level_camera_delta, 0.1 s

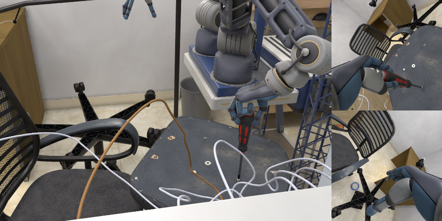R -89 337 1220, 0 100 0, -98 0 -18, 81, tips 13 -10 103, 18 89 104, 3 90 105, -11 90 102. L 193 438 691, -5 100 1, 94 5 -35, 21, tips 13 -20 104, 19 -52 105, 5 -55 105, -8 -36 47. Camera 1289, 0 51 86, 100 -1 0

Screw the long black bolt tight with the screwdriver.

R500500500500500500500 L500501501500557500485t501478493i499505499m499516492
